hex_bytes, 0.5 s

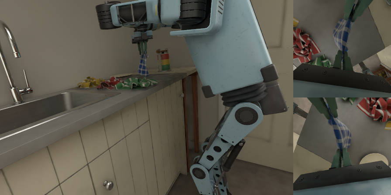R -33 -22 1125, 2 98 -17, -98 -1 -18, 7. L -11 -25 1020, -3 98 17, 98 0 18, 6. Base. Camera 1064, -3 26 96, 99 12 0

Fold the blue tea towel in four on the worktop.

79872A82874B7F9BF2F3389773D8557457FCC11F0B800800800
